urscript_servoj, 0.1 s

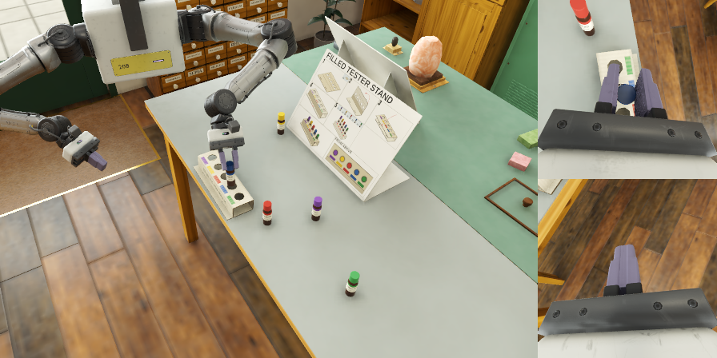R joints 67 67 -79 129 46 -31 -145, 492 -190 64, 63 61 -48, 70 -71 0, 0. L joints 104 34 -108 93 -121 54 67, 691 162 138, 72 -7 -69, -10 -99 0, 22. Torso joints 237. Base. Camera 1552 -25 986, -66 23 -72, 32 95 1
servoj([1.1637, 1.1692, -1.3850, 2.2535, 0.7988, -0.5377, -2.5247]) # right
rq_move(255) # right
servoj([1.8237, 0.6019, -1.8849, 1.6189, -2.1184, 0.9483, 1.1743]) # left
rq_move(196) # left
set_torso([0.237])
set_base([0.000, 0.000, 0.0000])

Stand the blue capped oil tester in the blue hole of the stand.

servoj([1.8209, 0.6080, -1.8857, 1.6220, -2.1194, 0.9396, 1.1658]) # left
rq_move(254) # left
set_base([0.000, 0.000, 0.0001])
